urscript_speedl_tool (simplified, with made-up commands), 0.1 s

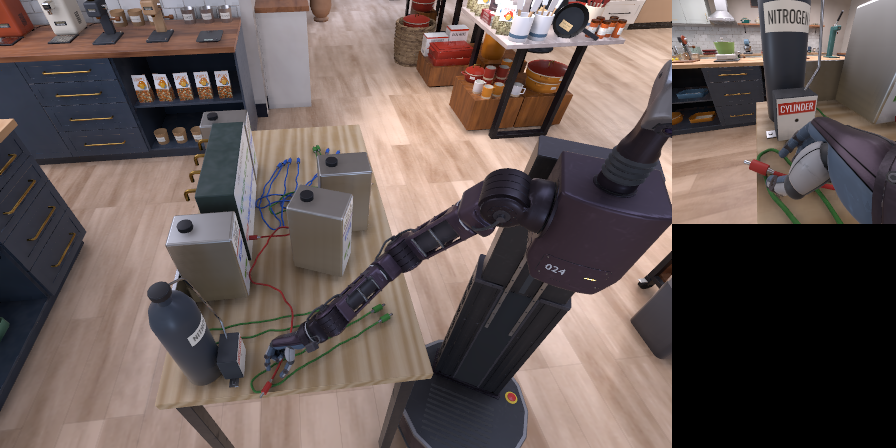R -157 921 386, -29 75 -59, -91 -3 42, 16, tips 12 20 105, 13 59 106, 6 37 62, -8 34 55, -18 33 50. Base. Camera 1830, 0 71 70, 100 0 0

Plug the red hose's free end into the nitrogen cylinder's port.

speedl(in_tool([0.028, 0.006, 0.049, 0.00, 0.00, 0.00]), a=5)
rq_move(204)
set_thumb([0.000, 0.000, 0.000])
set_index([0.000, 0.000, 0.000])
set_middle([0.000, 0.000, 0.000])
set_ring([0.000, 0.000, 0.000])
set_little([0.000, 0.000, 0.000])
set_base([0.000, 0.000, 0.00])
